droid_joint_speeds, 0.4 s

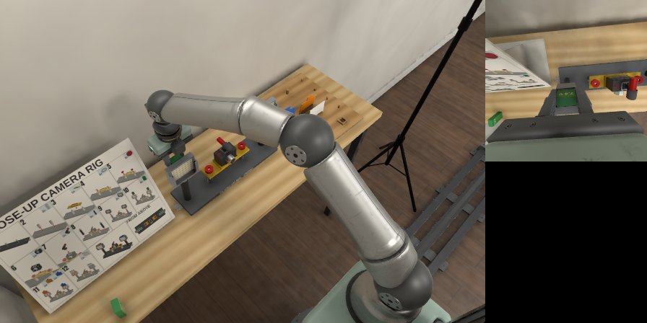R joints -7 43 11 69 -10 66 19, 670 147 202, 5 0 -100, 0 -100 0, 35. Torso joints 577. Base. Camera 88 425 1060, 42 -39 -82, -67 -74 1

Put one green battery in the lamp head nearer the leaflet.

[0.00, 0.01, 0.00, 0.01, 0.00, -0.02, 0.00, 0.79, 0.000, 0.000, 0.000, 0.000]
